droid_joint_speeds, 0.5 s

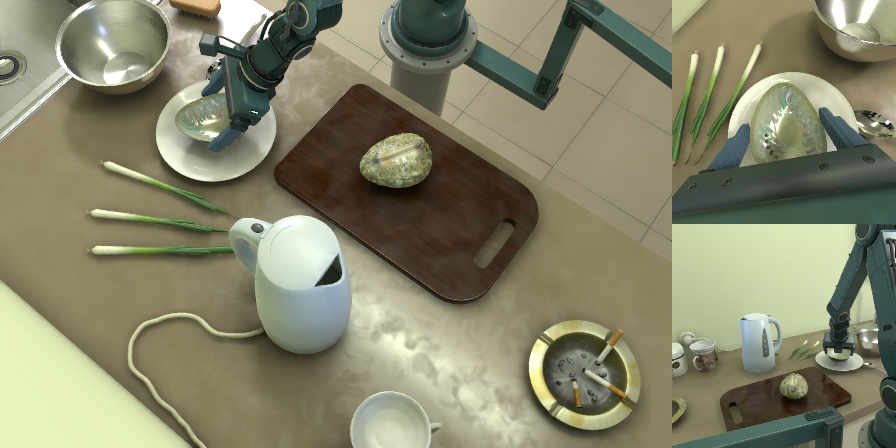R joints 7 18 136 22 -7 -148, 401 -149 53, 47 -42 -78, -67 -74 0, 94. Camera 793 410 1030, -34 -27 -90, -62 79 0

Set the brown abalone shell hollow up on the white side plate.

[0.00, 0.06, 0.01, 0.01, -0.07, 0.03, 0.19]
